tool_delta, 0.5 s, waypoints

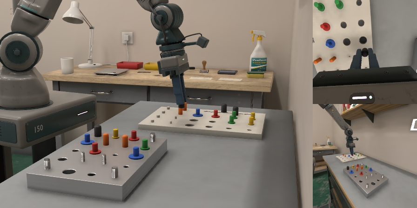R 67 226 1079, 17 98 -5, -31 0 -95, 16. Camera 315, 0 22 98, 100 0 0

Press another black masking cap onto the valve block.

R491659498500500500484
